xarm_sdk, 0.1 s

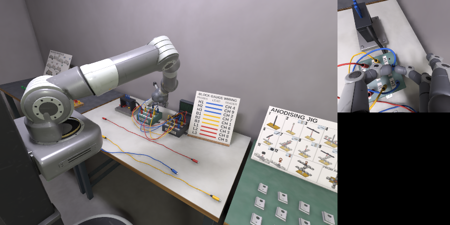R 737 205 99, 17 61 -78, 95 -30 -3, 5, tips 0 -16 158, 30 94 177, 0 12 161, -30 94 176. Camera -100 -551 667, 70 52 -49, 61 -79 4
arm.set_servo_cartesian([737.1, 205.3, 99.2, -177.9, -38.9, 71.4])
arm.set_gripper_position(28)
arm.move_thumb(0.0, -16.2, 158.0)
arm.move_index(30.3, 93.7, 176.8)
arm.move_middle(0.0, 12.1, 161.2)
arm.move_ring(-30.3, 94.3, 176.1)

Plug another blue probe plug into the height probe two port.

arm.set_servo_cartesian([737.2, 204.3, 90.1, -178.2, -38.9, 71.4])
arm.set_gripper_position(0)
arm.move_thumb(0.0, -9.7, 153.9)
arm.move_index(30.3, 93.6, 176.9)
arm.move_middle(0.0, 2.4, 155.3)
arm.move_ring(-30.3, 94.4, 176.0)
